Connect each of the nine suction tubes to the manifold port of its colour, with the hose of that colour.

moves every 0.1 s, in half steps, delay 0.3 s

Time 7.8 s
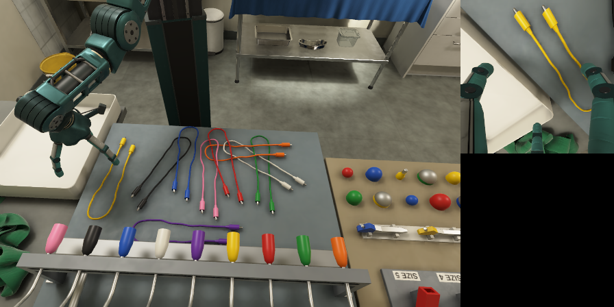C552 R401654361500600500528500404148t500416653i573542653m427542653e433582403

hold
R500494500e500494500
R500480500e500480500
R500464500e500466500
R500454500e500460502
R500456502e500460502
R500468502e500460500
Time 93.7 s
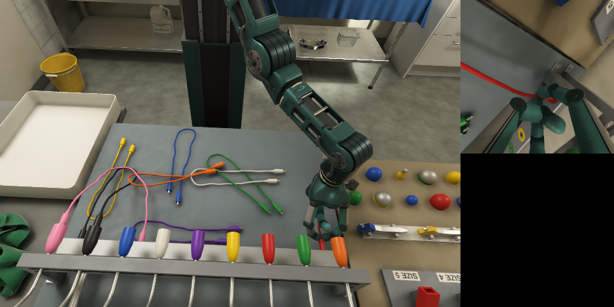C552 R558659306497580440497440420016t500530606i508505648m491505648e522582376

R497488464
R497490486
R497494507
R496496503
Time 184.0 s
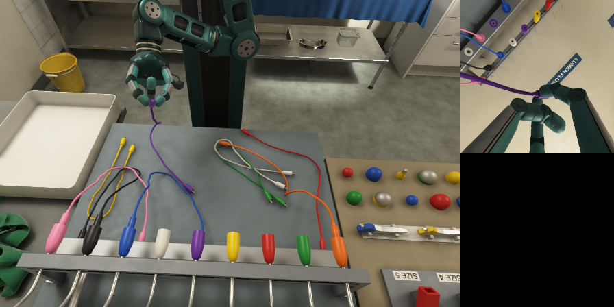C552 R458603355519512403525403493021t500530607i511507649m488507649e510602430

R526578432542518496500
R527584428544520494500
R527590424543520492500
R522592421543518490500
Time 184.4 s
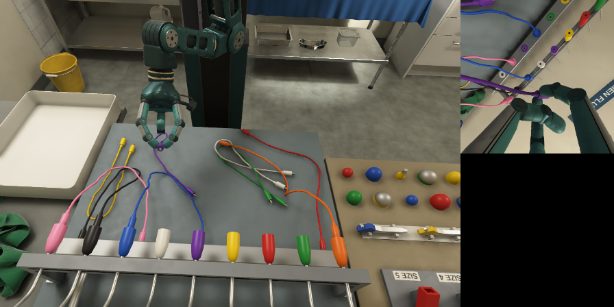C552 R463621342506543410520411459021t500530607i511507649m488507649e499603438

R516592422541516490500
R510588423539514489500
R505582428534512488500
R502556445525508491500
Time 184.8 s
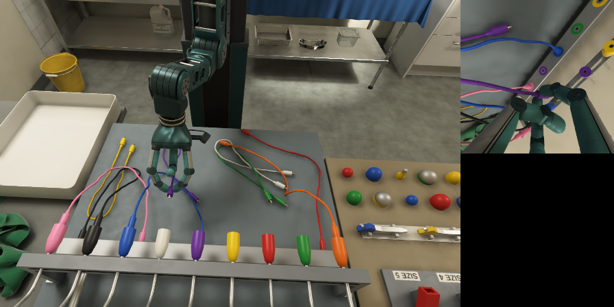C552 R468642325497569428507428431021t500530607i511507649m488507649e487606420

R500530465513504495500
R499512484
hold
hold
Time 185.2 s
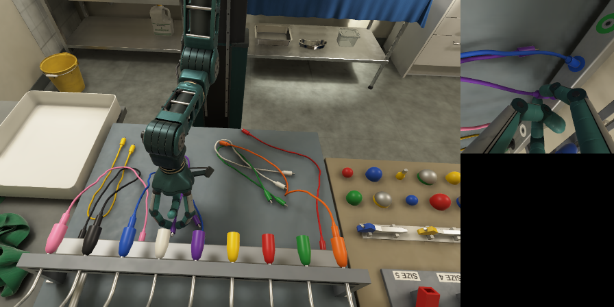C552 R469657311497583445497445417021t500530607i511507649m488507649e482601395

hold
R500500500
R499500496502500500500
R501500492504500499500
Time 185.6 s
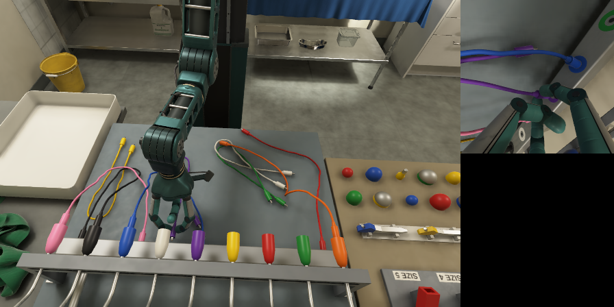C552 R469658310498584445496445416021t500530607i511507649m488507649e482599392

R500500488504500499500
R499500486
R499498486
R499496486
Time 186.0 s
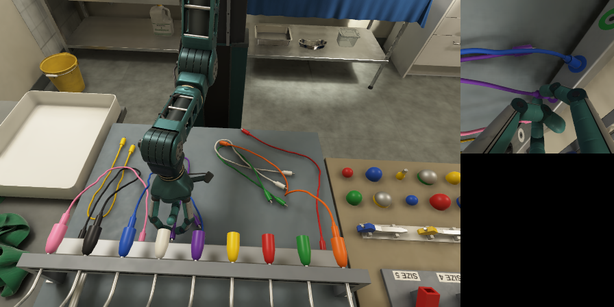C552 R468658309498585447496447415021t500530607i511507649m488507649e481599390

R499496484
R501498482
R499500482
R497500482
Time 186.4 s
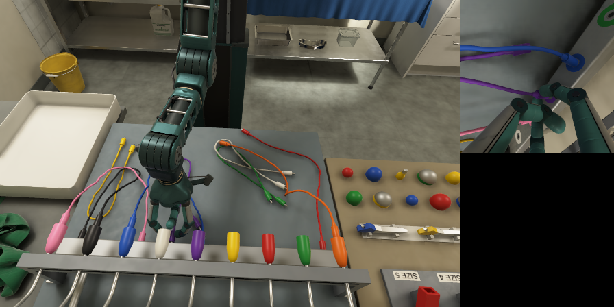C552 R468657307498585448496448415021t500530607i511507649m488507649e481597387

R495500487
R497500492
R499500494
hold
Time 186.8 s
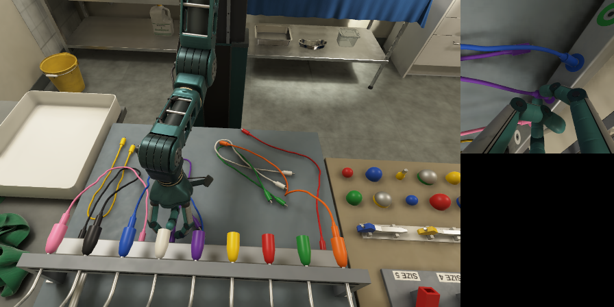C552 R468658307498585448496448415021t500530607i511507649m488507649e481597386

hold
Rt500500499i511506498m489506498
hold
Ri511506498m489506498
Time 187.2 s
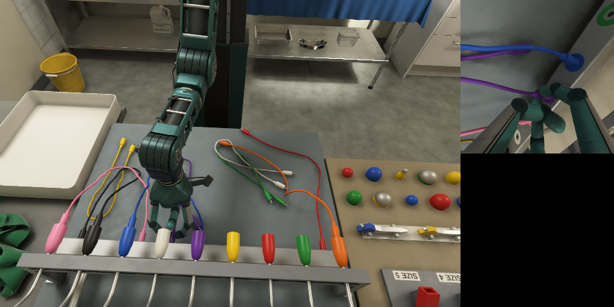C552 R468658307498585448496448415021t500530607i511507649m488507649e481597387

R500500500t500500501i510506502m491505502
Ri503502504m498501504
Ri499499505m501499505
hold
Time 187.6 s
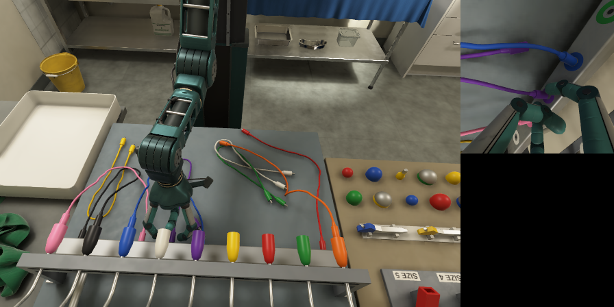C552 R468658306498585447496447415036t500530606i521512646m479512647e481597386

Ri497498502m503498501
Ri498499501
hold
hold
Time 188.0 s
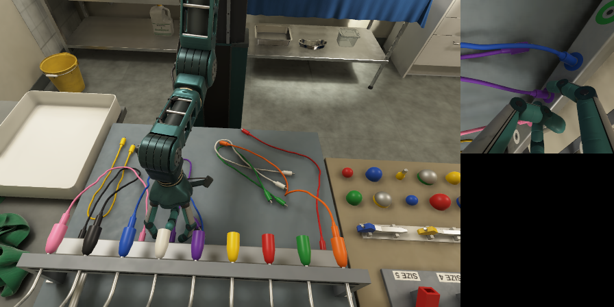C552 R468657306498585447496447415037t500530607i522513651m478513652e481597386

R501504518
R502506532500502500500
R500504524
hold
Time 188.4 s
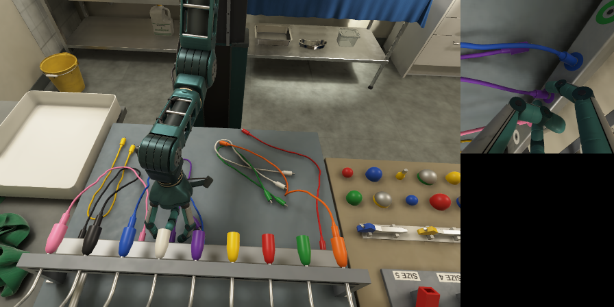C552 R468658306498585447496447415035t500530607i521512652m479512652e481597386

hold
hold
hold
Ri491495501m509495501
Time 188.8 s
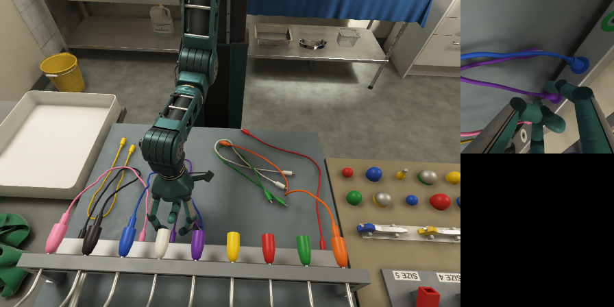C552 R468658311497585447495447415035t500530607i521512652m480512652e481599391

Ri480488491m521488490
Ri478487487m521488488
Ri480488486m520489486
Ri479488484m520488484
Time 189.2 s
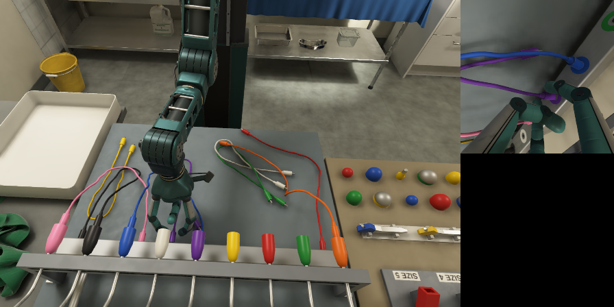C552 R468658310497585447495447415029t500530607i517510653m483510653e481599391

Ri480488484m520488484
hold
hold
hold
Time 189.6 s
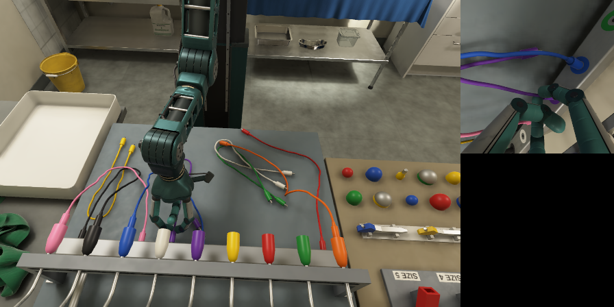C552 R468658310497585447496447415017t500530607i509505648m492505648e481599391

R499500494
R499498486
R498494480
R497494472498498500500
R495494464
